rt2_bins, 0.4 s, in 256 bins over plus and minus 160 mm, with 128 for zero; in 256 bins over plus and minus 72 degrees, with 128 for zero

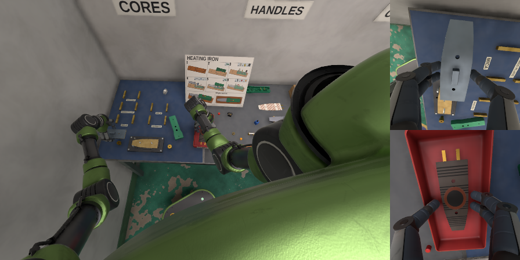R 467 -302 26, -8 7 -99, 56 83 1, 58, tips 0 -38 145, 12 37 147, -12 36 147. L 669 190 95, -1 0 -100, 86 -51 -1, 50, tips 0 35 145, 12 -32 146, -12 -33 146. Base. Head -28 63. Camera 91 -30 944, 39 -21 -89, -48 -88 0

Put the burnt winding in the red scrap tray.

0 128 128 172 117 97 129 138 128 129 128 128 127 128 128 128 128 128 128 128 128 128 128 182 128 128 128 128 128 128 128 128 128 128 128 128 128 128
